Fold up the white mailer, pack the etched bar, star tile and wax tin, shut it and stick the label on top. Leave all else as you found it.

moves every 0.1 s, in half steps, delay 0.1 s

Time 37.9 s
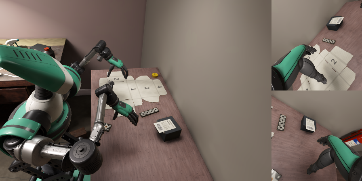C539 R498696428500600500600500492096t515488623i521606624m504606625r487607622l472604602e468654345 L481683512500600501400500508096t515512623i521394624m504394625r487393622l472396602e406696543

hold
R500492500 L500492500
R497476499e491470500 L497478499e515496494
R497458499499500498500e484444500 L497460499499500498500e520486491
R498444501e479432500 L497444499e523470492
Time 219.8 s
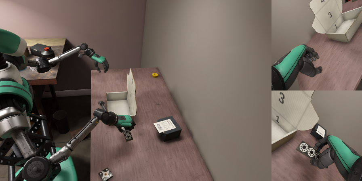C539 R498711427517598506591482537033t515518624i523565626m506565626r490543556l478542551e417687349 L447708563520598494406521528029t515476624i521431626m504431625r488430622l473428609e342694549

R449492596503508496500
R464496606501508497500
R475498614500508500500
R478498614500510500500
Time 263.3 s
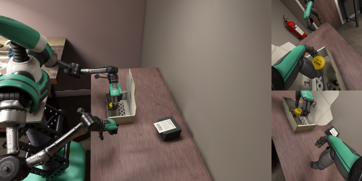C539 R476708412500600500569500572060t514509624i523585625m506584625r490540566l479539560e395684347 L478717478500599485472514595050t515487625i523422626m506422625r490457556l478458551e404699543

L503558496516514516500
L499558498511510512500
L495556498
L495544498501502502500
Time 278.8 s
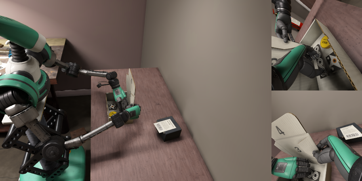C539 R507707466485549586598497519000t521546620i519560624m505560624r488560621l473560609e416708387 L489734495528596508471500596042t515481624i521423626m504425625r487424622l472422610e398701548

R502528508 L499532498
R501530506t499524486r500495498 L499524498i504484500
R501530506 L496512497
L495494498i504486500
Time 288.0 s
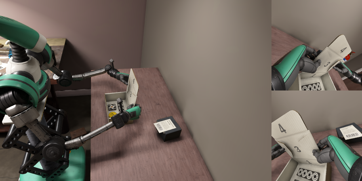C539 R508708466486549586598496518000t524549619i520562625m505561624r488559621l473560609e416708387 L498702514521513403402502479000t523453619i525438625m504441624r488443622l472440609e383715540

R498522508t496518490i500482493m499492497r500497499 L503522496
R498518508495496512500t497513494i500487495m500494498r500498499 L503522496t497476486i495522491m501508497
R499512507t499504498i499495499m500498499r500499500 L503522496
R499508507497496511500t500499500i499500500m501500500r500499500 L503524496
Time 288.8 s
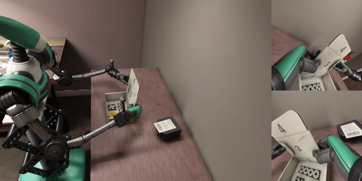C539 R507707466479549584598505521003t523546619i520565626m505564625r487563621l473561609e418706388 L498703514521513403402502479000t524453619i519439625m505441624r488443621l472440609e383715539

R504486503t497487502i500505499m500506499r501506500l500509500
R504486500498498505500t495485504m500505500r501504500l500507500
R506488490t493476503i501509500m500509500r500509500l500510500
R509492479500498504500t493476503m499507501r499508500l500509500
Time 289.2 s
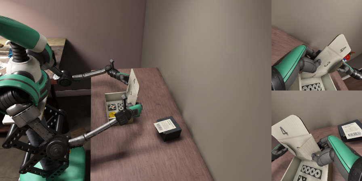C539 R507704466476549584597509523023t519532623i520570625m505569624r488568621l473569609e421705388 L498703514521513403402503479000t524452619i519439625m505440624r488443621l472440609e383715539

R514498458t495482501i500503501m499504501
R519498442t499496501i500501501r500503500l500504500
R515494440495498496500t501504500m500501500r500502500
R512482450490498490500
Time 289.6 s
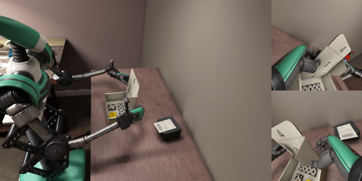C539 R510703457475548584597510523047t514514625i521575626m504575625r488575621l473577609e421703385 L498703514521513403402503479000t524452619i519439625m505441624r488443621l472440609e383715539

R503468469483494482500
R498454483478492476500
R492446493474492473500 L500524496
R489444497473492471500
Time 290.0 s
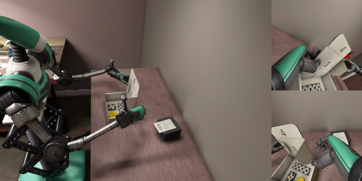C539 R510696451479562576596499527043t515517624i521576626m504576625r487576621l473578609e423699381 L498703514521513403402503479000t524452619i519439625m505441624r488443621l472440609e383715539

R491446500474490469500
R496444502474490469500
R514440509475494470500
R533434519476498472500
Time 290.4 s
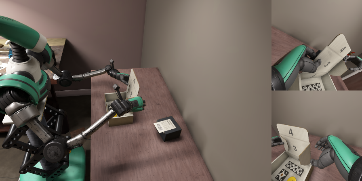C539 R509685450490578561593484534043t515517624i521576626m504576625r487576621l473578609e426694377 L498703514521513403402503479000t524452619i519439625m505440624r488443621l472440609e383715539

R556428531477500474500
R569424540478502476500
R569428547478506476500
R557440555479508477500
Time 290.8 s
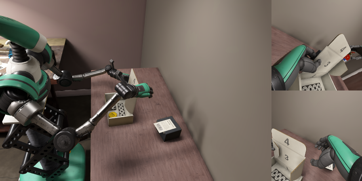C539 R520670456505588548589474538043t515517624i521576626m504576625r487576621l473578609e436684384 L498703514521513403402503479000t524452619i519439625m505441624r488443621l472440609e383715539

R530464572481510481500
R504488591483512486500
R483508607485512490500
R474514612486514491500
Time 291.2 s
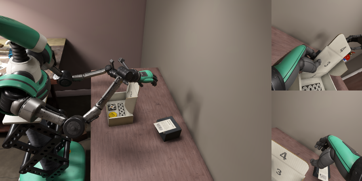C539 R525664470519592535588468535043t515517624i521576626m504576625r487577621l473578609e444675395 L498703514521513403402503479000t524452619i519439625m505440624r488443621l472440609e383715539

R471518614486514491500
R471518607486514491500
R478514585489510492500
R486512558491508496500
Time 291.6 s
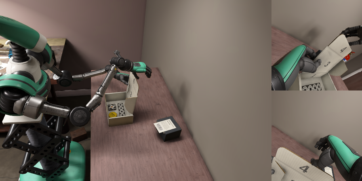C539 R520667492528593523589466530042t515519624i521576626m504576625r487577621l473578609e446674410 L498703514521513403402503479000t524452619i519439625m505441624r488443621l472440609e383715539

R496510530t501498500
hold
Rt502496501
hold
Rt502495501
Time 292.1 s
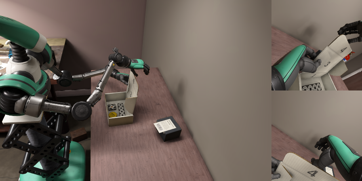C539 R518667497530593520589465528041t514520625i521576626m504576625r487577621l473578609e446672416 L498703514521513403402503479000t524452619i519439625m505441624r488443621l472440609e383715539

Rt503495500
L500526496
Rt503495500 L497526495
Rt503495500 L495526496
L494528494
L492528493
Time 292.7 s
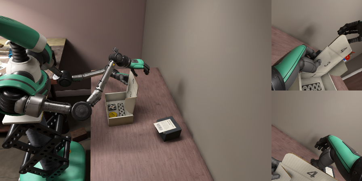C539 R518667497530593520589465529044t515517624i521576626m504576625r487576621l473578609e446672416 L497703514521513403402503479000t524452619i519439625m505440624r488443622l472440609e382715539

L492528493
L492528493
Rt499502500
Rt498503500
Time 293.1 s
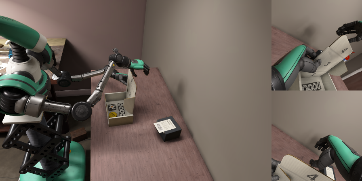C539 R518668498530593520589466529047t517514624i521576626m504576625r487577621l473578609e446673416 L496703514521513403402503479000t524453619i519439625m505440624r488441622l472440609e381716539

hold
Rt499502500
hold
R500502500
R491502500502502499500
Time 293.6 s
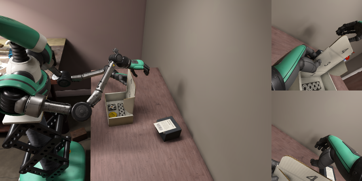C539 R518668497530593520589465528043t515518624i521576626m504576625r487577621l473578609e446673416 L496703513521513403402503479000t524453619i519439625m505439624r488441622l472440609e381716539

R479502500501502497500
R468502499501504493500e496512484
R456502499499506494500e495512482
R450506495
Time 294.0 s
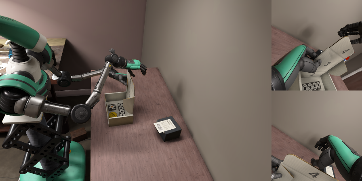C539 R513668497534592520589462526042t514519624i521576626m504576625r487577621l473578609e445675414 L496703513521513403402503479000t524454620i519439625m505440624r488441622l472440609e381716539

R451514493497502506500t501498500
R458524493495500516500t502496500
R468534495493500524500 Lt497473484i501518492l500502500
R478544496490500533500t502493501
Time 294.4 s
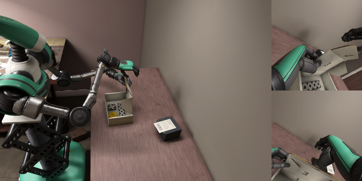C539 R502671495529594517591467526039t514522624i521576626m504576625r487576621l473578609e444678412 L495703513521513403402503479000t524456621i520442624m505441624r488441622l473440609e380716539

R488548499489500538500t502493501e507482510
R496552502488500541500t502492501e510472510
R503554501488500541500t502490501e509474516 L507524496
R508554502489500538500t502489501e507476521 L507526496
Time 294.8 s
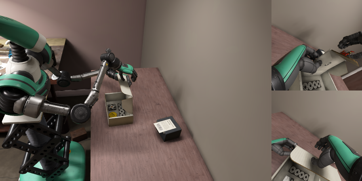C539 R498679495504599511596493527038t515522624i521576626m504576625r487576621l473578609e445675414 L495704513521513403402503479000t525457621i524442624m505441624r488441622l473441609e380716539

R511546503490500535500t501489501e507472521
R511536503492500527500t501489501e504478520 L507526496
R510526501494500519500
L504526495
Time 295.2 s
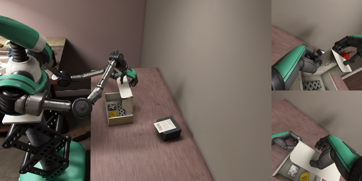C539 R498685495483598504595516526049t516512625i521576626m504576625r487577621l473578609e446669418 L495704513521513403402503479000t525457621i524442624m505441624r488441622l473441609e380716539

Rt499500500
Rt499502500
Rt499504500
Rt499505500
Rt498506500
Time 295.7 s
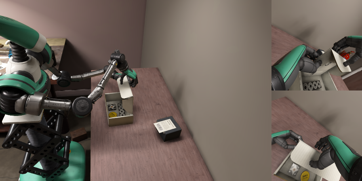C539 R498686495480598504595518526049t516512625i521576626m504576625r487577621l473578609e446669419 L495704513521513403402503479000t525456621i524442625m505441624r488441622l473441609e381716539

Rt498506500 L502522495t496476487i496515493m500507497
Rt498507500 L499518494503500505500t495480490i496513495m500505498r500505498
Rt498507500 L499516494502500504500t496488495i498508497m500503499r500503499l500501500
Rt498507499 L497512495t499497499i501502499m500501499r500501500l501500500
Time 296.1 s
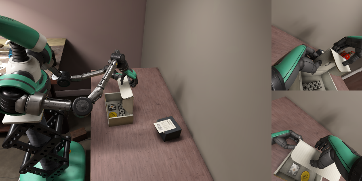C539 R499686495480598503595518526047t516514625i521576626m504576625r487577621l473578609e446669419 L495704513522513403402503479000t524456620i522441625m505440624r488441622l473441609e380716539

Rt498508499 L497508495501500502500t500501500i501500500m500500499r500499500l500499500
L496502493t501502500i501500500m500499500r500499500l500498500
Rt499509499 L495496496
Rt499509499 L495492496500500500500t500501500i501501499r501500499l500499500
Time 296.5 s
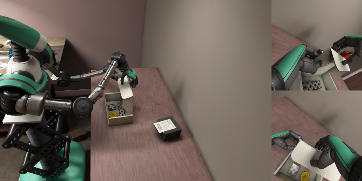C539 R499686495480598503595519526046t515515625i521576626m504576625r487577621l473578609e446669419 L495704513522513403402503478005t525458621i524438625m505438624r488438623l473439609e379716539

Rt499509499 L495488496501498497500t500505500i501497499m500497499r501496499l500497500
Rt499509499 L495486496t495512502i499495499m500494500r501494499l499491500
Rt499509499 L495488498501500497500t493513503i498496500m500494500r500493499
R502504499 L496490505t491517502i498494500m499492500r499494499l500492500
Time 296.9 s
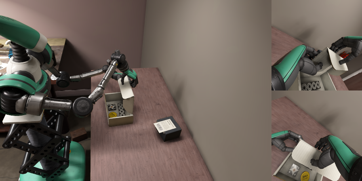C539 R499686495480598503595518526042t515518624i521576626m504576625r487577621l473578609e446669419 L494702513523513404403504477020t522467622i524432625m505432625r489433622l473432610e378717539

R499506498501500497500 L495492516499500498500t491515501i497494500m499492500r499495500l500495500
R490512494501504493500e500510479 L493494533t494514500i497492499r499495500l500494500
R479518491501508490500t500503499e501514468 L488500550502498499500t499503500i498496500m500499500
R467524489501508490500e499516460 L485500560504500500500t502498500i500500501r500498500
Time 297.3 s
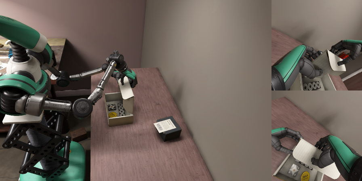C539 R497687494483598504596515524039t515522624i521576626m504576625r487577621l473578609e446670418 L493700517523513404403506477046t512485624i521424625m504424625r487426621l472425610e378716540

R459532488501506493500t500501500e495524462 L481500558511502499500i501503501
R457538487500502496500t500501500 L478500548519504497500t502497500
R459542488500498496500t500500501 L478502535527506495500i500501500m500501501
R460542490502498487500 L478500526535508493500
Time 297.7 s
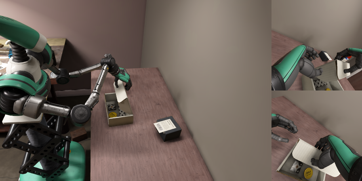C539 R489692492488599505597510522041t515520624i521576626m504576625r487576621l473578609e446674410 L488700528522521405403509479041t515481624i521426626m504425625r488425621l472423610e376715546

R463542490504500478500m500499500r500499500 L476500522537510493500
R465540490506500469500 L475500521538510495500
R467540490508500464500t500506500 L474500519538510495500
R471540493510500463500t500507499 L476500518539510492500
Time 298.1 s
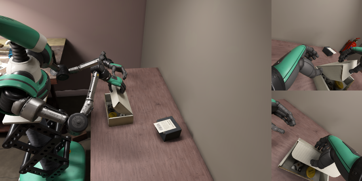C539 R481699490505600508597493523045t515515625i521576626m504575625r487576621l473578609e442681403 L482701533518545412402518489040t515481624i521426626m504426626r488425621l472423609e373712553

R477536495509500466500t500508499 L476502518539510492500
R485528494506500474500t500508499 L476502518537508493500
R492520498504500482500t500508499 L473502517537508493500
R499514498 L473502517537510493500
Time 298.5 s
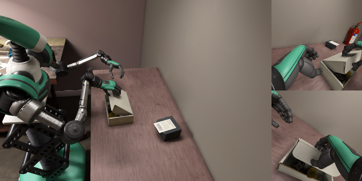C539 R476704489526596513593472522044t515517624i521576626m504576625r487576621l473578609e438687395 L477702537515566426403524501040t515481624i521426626m504426626r488425621l472423609e370708560

Rt500508500i500499500 L473502517537510493500
L474504514536510494500
R507504501t501508499i500498499m500498500 L475504513534508495500
Rt501508499 L482502510527506495500
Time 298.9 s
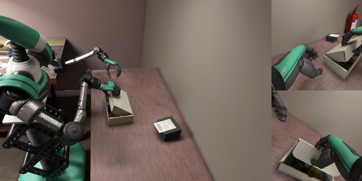C539 R476705489528595514593470522044t515517625i521576626m504576625r487576621l473578609e437688394 L471703541514582445405526515040t515481624i521426626m504426626r488425621l472423609e366705566

Rt501509499 L490502507517504498500
L497502504
Rm500497500
L501500502500500500500
